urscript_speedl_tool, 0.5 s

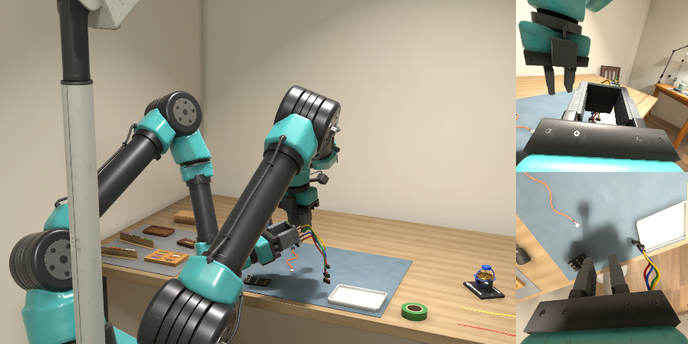R 119 574 1672, 13 99 10, 81 -5 -59, 23. L 83 557 1564, 88 -30 37, 39 0 -92, 44. Camera 739, 0 25 97, 100 -1 0

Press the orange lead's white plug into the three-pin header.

speedl(in_tool([0.068, -0.087, 0.121, 0.12, -0.19, -0.63]), a=5) # right
rq_move(192) # right
speedl(in_tool([0.000, 0.000, 0.000, 0.00, 0.00, 0.00]), a=5) # left
rq_move(163) # left
